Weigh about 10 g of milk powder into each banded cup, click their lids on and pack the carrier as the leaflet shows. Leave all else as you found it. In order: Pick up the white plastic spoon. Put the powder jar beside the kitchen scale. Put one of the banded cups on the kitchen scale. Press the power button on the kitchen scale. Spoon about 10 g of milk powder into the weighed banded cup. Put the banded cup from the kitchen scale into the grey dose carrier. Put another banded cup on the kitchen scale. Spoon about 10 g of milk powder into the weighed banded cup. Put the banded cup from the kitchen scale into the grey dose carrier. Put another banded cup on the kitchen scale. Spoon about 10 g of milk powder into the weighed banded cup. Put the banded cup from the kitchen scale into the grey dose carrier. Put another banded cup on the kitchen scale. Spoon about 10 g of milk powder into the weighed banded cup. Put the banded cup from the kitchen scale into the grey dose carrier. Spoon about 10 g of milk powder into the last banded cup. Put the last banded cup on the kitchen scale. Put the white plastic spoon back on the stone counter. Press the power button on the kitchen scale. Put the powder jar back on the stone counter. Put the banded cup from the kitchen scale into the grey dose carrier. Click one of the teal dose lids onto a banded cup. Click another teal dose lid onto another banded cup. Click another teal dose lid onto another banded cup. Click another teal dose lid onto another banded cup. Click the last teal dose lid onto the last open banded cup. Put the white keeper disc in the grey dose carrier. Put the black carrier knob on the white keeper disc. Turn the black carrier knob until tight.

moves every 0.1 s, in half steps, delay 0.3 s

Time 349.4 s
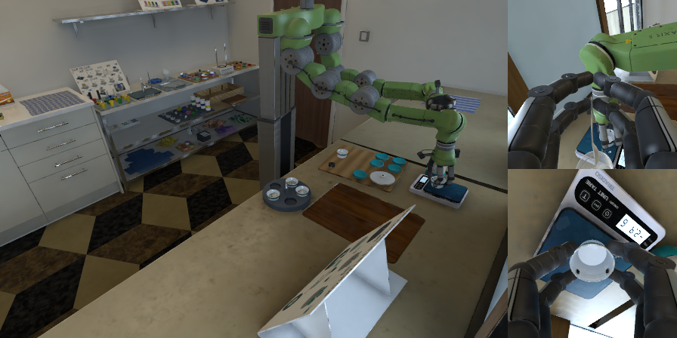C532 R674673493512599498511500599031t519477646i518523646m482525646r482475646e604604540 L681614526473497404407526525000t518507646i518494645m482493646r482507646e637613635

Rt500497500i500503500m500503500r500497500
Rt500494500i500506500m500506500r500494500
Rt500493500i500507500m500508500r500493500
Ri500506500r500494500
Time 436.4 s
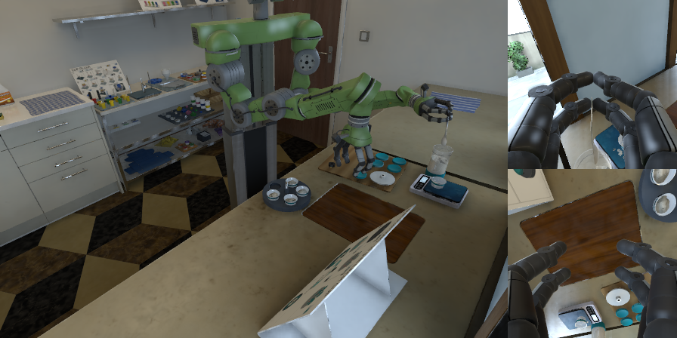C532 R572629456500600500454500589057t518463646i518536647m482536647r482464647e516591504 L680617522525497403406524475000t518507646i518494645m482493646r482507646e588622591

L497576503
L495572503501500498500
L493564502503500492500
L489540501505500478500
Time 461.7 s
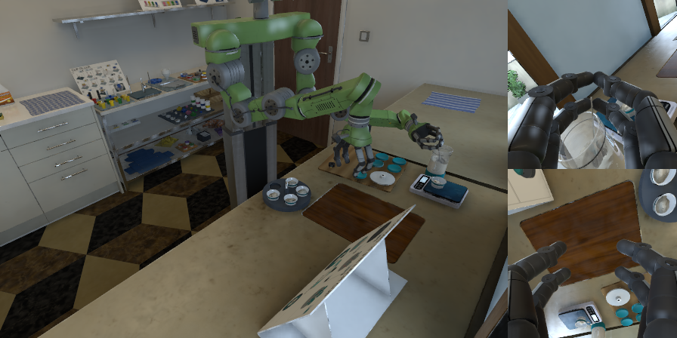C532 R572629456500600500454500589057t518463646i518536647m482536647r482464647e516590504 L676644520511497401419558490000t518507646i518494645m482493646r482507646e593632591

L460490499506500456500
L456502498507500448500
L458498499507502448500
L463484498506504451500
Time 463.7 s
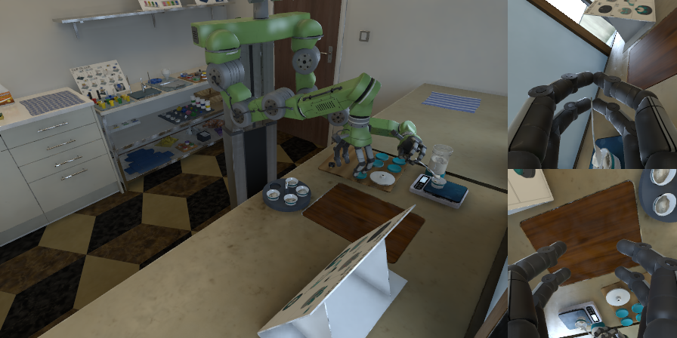C532 R572629456500600500454500589057t518463646i518536647m482536647r482464647e516590504 L648648501471498404443581515000t518507646i518494645m482493646r482507646e593634583

L506486500
hold
L497498501500500500500
hold
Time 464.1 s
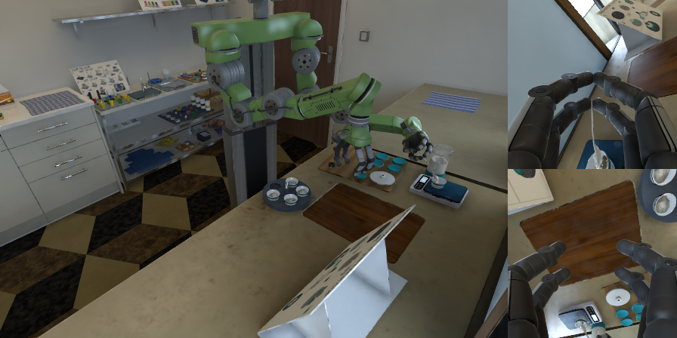C532 R572629456500600500454500589057t518463646i518536647m482536647r482464647e516590504 L652644500471498404430569519000t518507646i518494645m482493646r482507646e596631582

hold
hold
hold
hold
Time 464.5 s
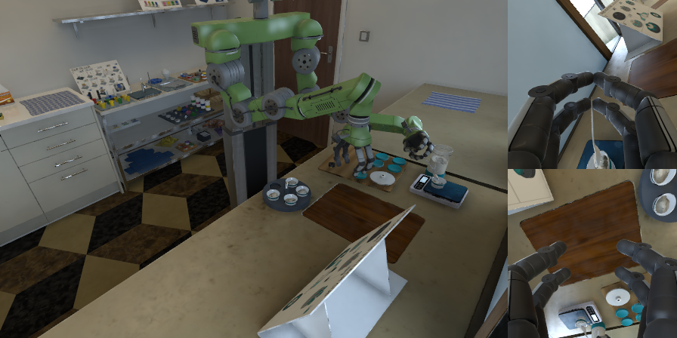C532 R572629456500600500454500589057t518463646i518536647m482536647r482464646e516590504 L652643500471498404430569519000t518507646i518494645m482493646r482507646e597631582

hold
hold
hold
hold
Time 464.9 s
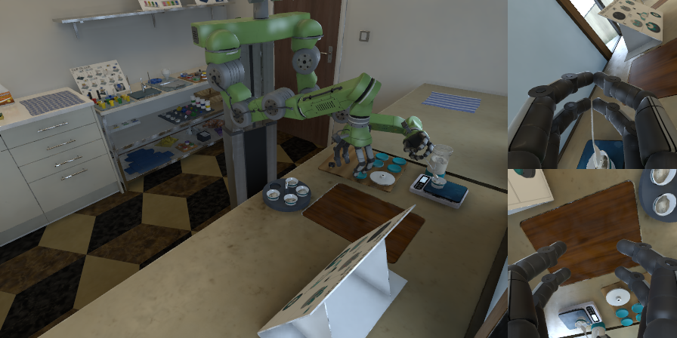C532 R572629456500600500454500589057t518463646i518536647m482536647r482464647e516590504 L652644500471498404430569519000t518507646i518494645m482493646r482507646e597631582

hold
L503492499502498507500
L511484497505498516500
L518480497507500523500
L523478495506500527500
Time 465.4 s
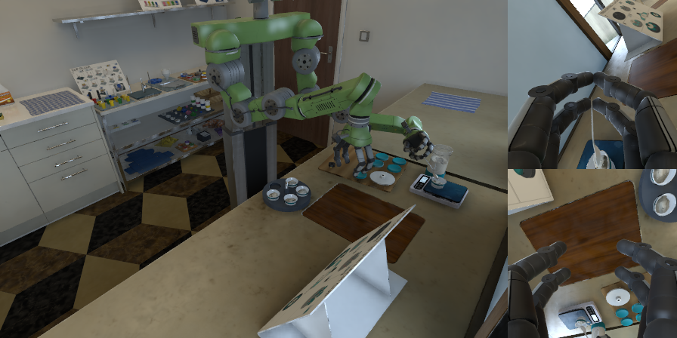C532 R572629456500600500454500589057t518463646i518536647m482536647r482464647e516590504 L652643500472498404429567519000t518507646i518494645m482493646r482507646e597631582

L523480493507500530500
L523480493508500528500
L520484496507498523500
L516488497506498519500
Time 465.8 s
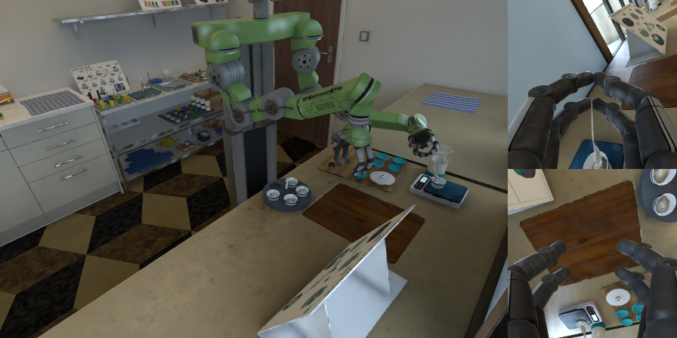C532 R572629456500600500454500589057t518463646i518536647m482536647r482464647e516590504 L658639498472497404417551523000t518507646i518494645m482493646r482507646e602627581

L509492499503500511500
hold
Le503488499
hold
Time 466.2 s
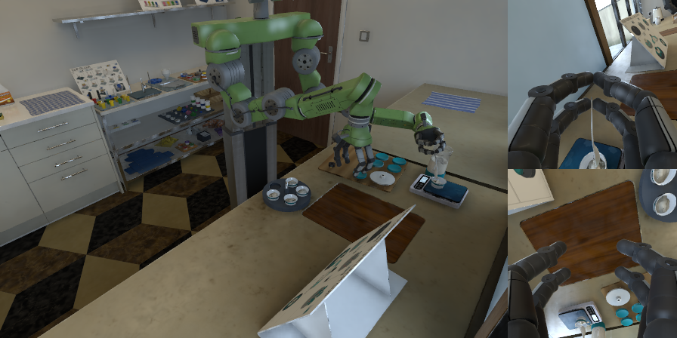C532 R572629456500600500454500589057t518463646i518536647m482536647r482464647e516590504 L662637497473497404410537524000t518507646i518494645m482493646r482507646e606623579

hold
hold
hold
hold
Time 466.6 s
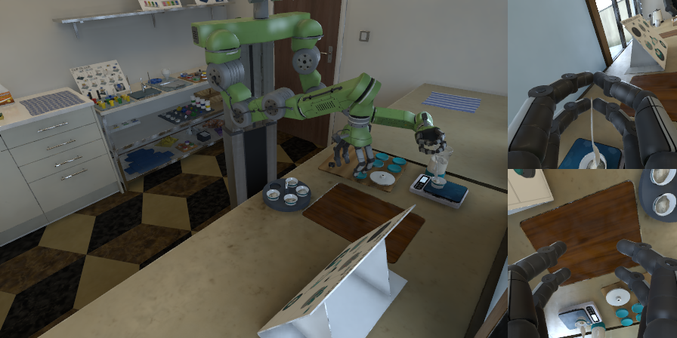C532 R572629456500600500454500589057t518463646i518536647m482536647r482464647e516590504 L662637497473497404410537524000t518507646i518494645m482493646r482507646e606623579

hold
hold
hold
hold
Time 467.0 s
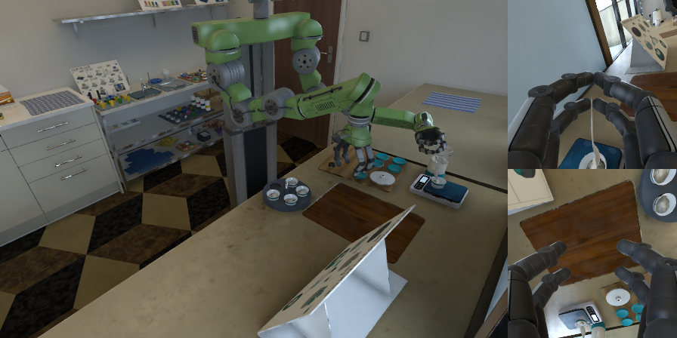C532 R572629456500600500454500589057t518463646i518536647m482536647r482464647e516590504 L662637497473497404410537524000t518507646i518494645m482493646r482507646e606623579

hold
L501484509502496501500
L509470518501490503500
L518448534500482506500
L529430546501476509500
L535420554501472509500
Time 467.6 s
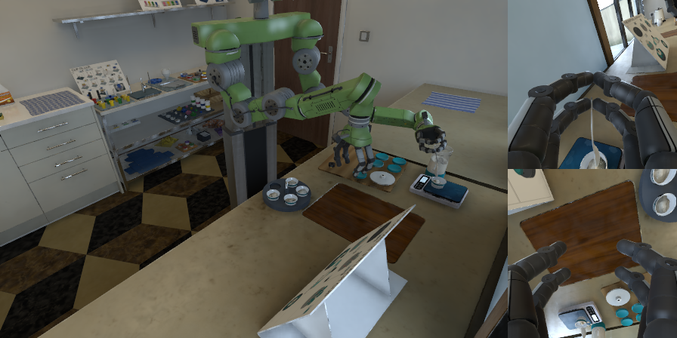C532 R572629456500600500454500589057t518463646i518536647m482536647r482464647e516590504 L663634499476497403409536521000t518507646i518494645m482493646r482507646e604622581

L538422557501472509500
L540440564499472508500
L540462568499474508500
L532482555498480506500
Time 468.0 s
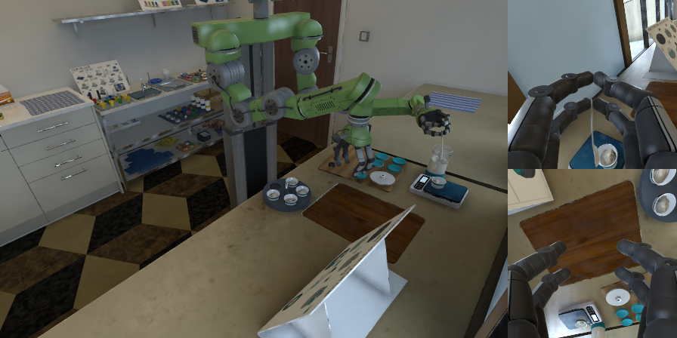C532 R572629456500600500454500589057t518463646i518536647m482536647r482464647e516590504 L672619510496498400404529503000t518507646i518494645m482493646r482507646e598620587

L518492535501488504500
L492494510507494504500
L469494492517500506500
L448506472528506509500
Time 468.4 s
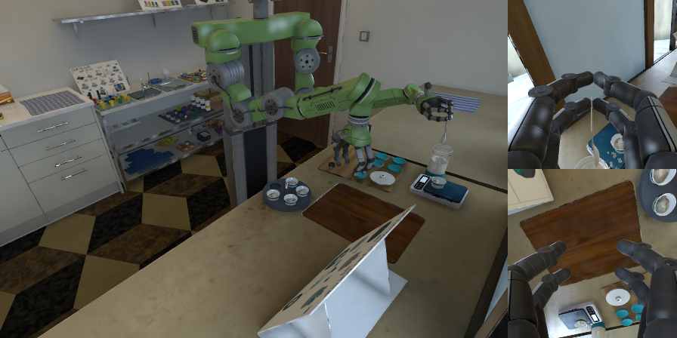C532 R572629456500600500454500589057t518463646i518536647m482536647r482464647e516590504 L679614521511498401404525489000t518507646i518494645m482493646r482507646e596619591

L439522461537508515500
L451546463542508518500
L468568470544510519500
L478580476544510519500
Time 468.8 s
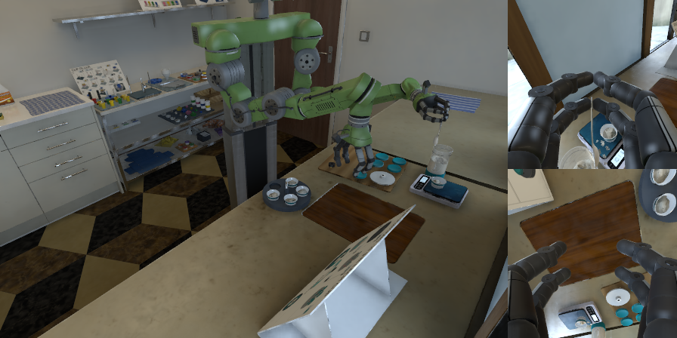C532 R572629456500600500454500589057t518463646i518536647m482536647r482464647e516590504 L670616516508518402402519495000t518507646i518494645m482493646r482507646e590617589

L484578480541508516500
L487562483534506513500
L489540488524504510500
L491518495
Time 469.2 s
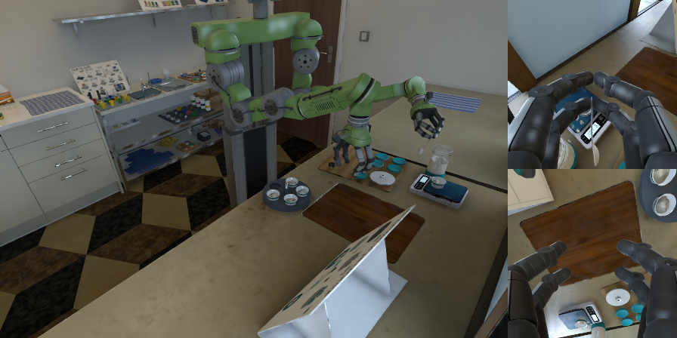C532 R572629456500600500454500589057t518463646i518536647m482536647r482464647e516590504 L665634511498549413400505506000t518507646i518494645m482493646r482507646e592614585

L494502500504502499500
hold
L497498501500500500500
hold
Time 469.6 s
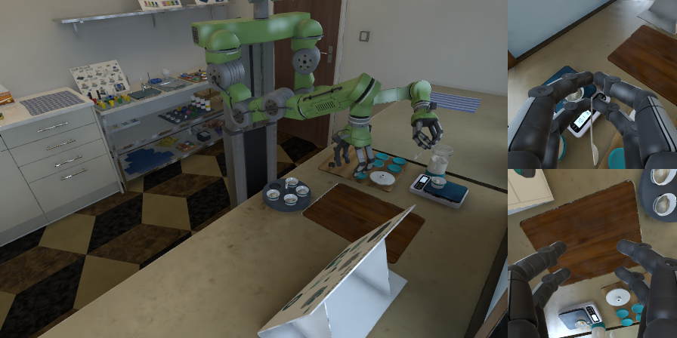C532 R572629456500600500454500589057t518463646i518536647m482536647r482464647e516590504 L664640509494558419400500508000t518507646i518494645m482493646r482507646e594613583

L497498501
hold
B500499498
B501495490
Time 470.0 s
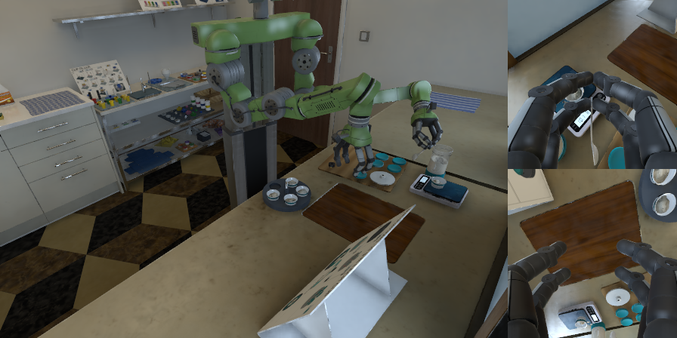C532 R572629456500600500454500589057t518463646i518536647m482536647r482464647e516590504 L664640509493558419400500508000t518507646i518494645m482493646r482507646e594613583

B503488477
B504480462
B504474449
B505469439
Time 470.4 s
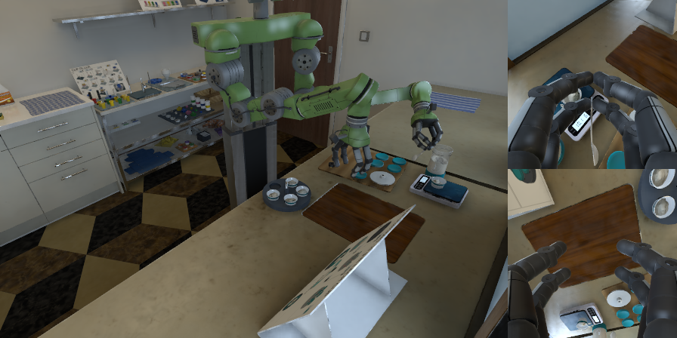C532 R567628453500600500457500590057t518463646i518536647m482536647r482464647e511590502 L660640503490557419401500511000t518507646i518494645m482493646r482507646e592613578

B506465433
B506463429
B505462427
B505464430
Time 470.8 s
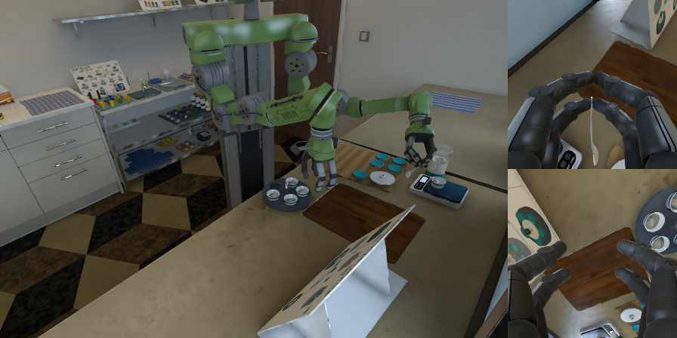C532 R524629432500600500476500597057t518463646i518536647m482536647r482464647e485590494 L626640462475558423405500531000t518507646i518494645m482493646r482507646e578613554

B505467436
B505472445
B504478456
B503484469
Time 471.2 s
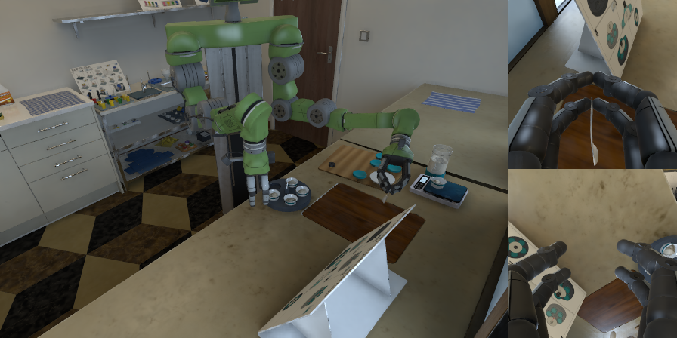C532 R484629423500600500494500600057t518463646i518536647m482536647r482464647e453590490 L590640434461558428412500548000t518507646i518494645m482493646r482507646e557613530

B502492484
B503498492
B507499486
B514497471
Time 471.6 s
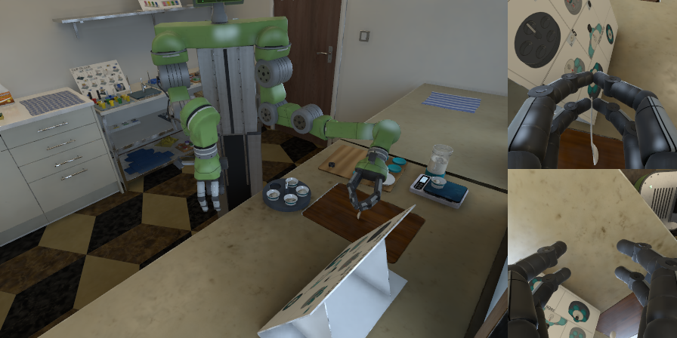C532 R461629421501600500504500600057t518463646i518536647m482536647r482464647e438590491 L568640421454558433417500556000t518507646i518494645m482493646r482507646e545613520

B522494457
B528492445
B533491436
B535490430
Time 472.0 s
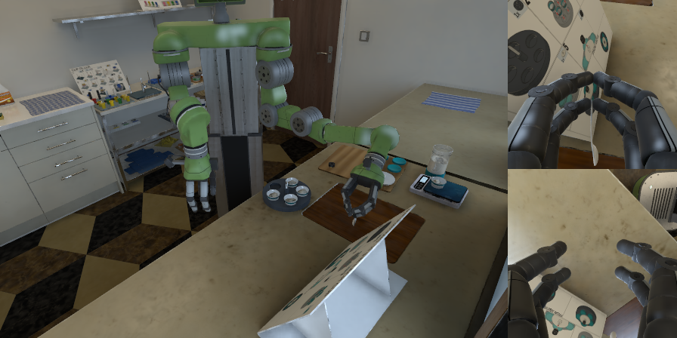C532 R451628417499600500512500599057t518463646i518536647m482536647r482464647e430590487 L557640409448557436422500563000t518507646i518494645m482493646r482507646e539613508

B536489427
B535489428
B534490432
B531492439
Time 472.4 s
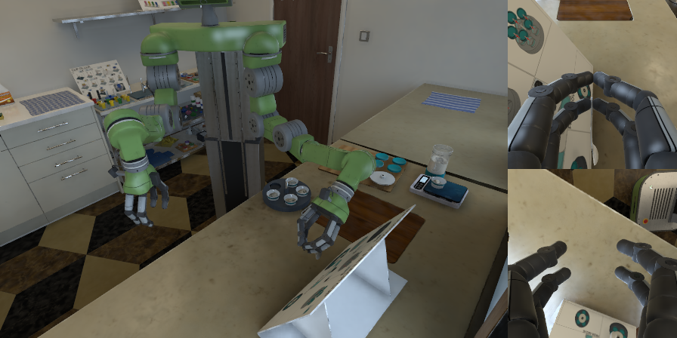C532 R412629407500600500532500595057t518463646i518536647m482536647r482464647e408590482 L514640378437558449437500578000t518507646i518494645m482493646r482507646e519613480

B526493448
B520495460
B513497474
B505499488
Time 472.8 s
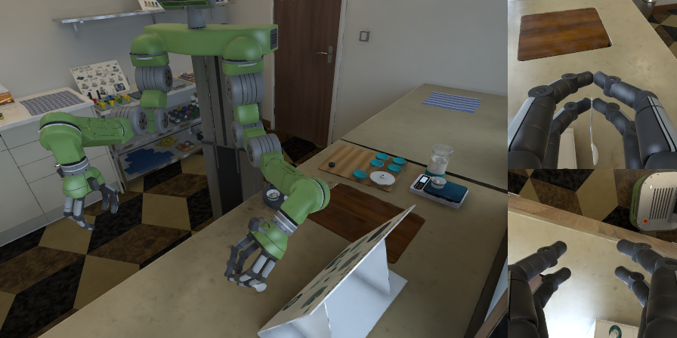C532 R378629408500600500549500587057t518463646i518536647m482536647r482464647e389590481 L473640359428558461452500588000t518507646i518494645m482493646r482507646e497613458

hold
hold
hold
hold
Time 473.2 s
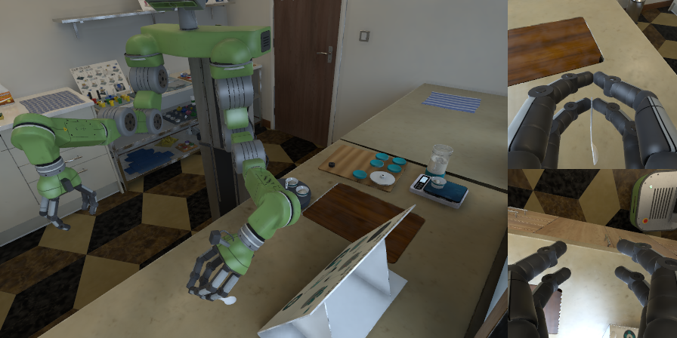C532 R370629409500600500553500585057t518463646i518536647m482536647r482464647e384590482 L462640356426558465457500590000t518507646i518494645m482493646r482507646e490613454

hold
hold
hold
hold
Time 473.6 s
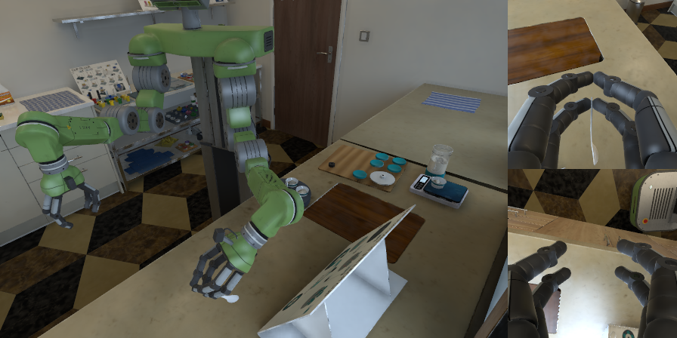C532 R370629409500600500553500585057t518463646i518536647m482536647r482464647e383590481 L462640356426558465457500590000t518507646i518494645m482493646r482507646e491613453

hold
hold
hold
hold
